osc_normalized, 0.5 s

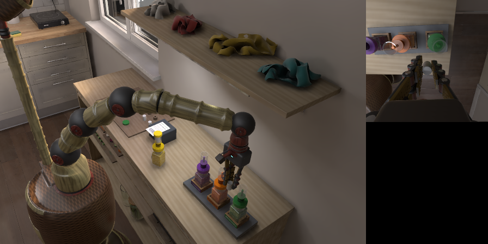R 466 -584 245, 0 1 -100, -1 -100 -1, 20. Base. Camera -174 -1080 1112, 50 63 -60, 79 -61 2

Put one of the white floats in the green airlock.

[0.215, -0.177, 0.056, 0.000, 0.000, 0.000, 0.71, 0.000, 0.000, 0.000]
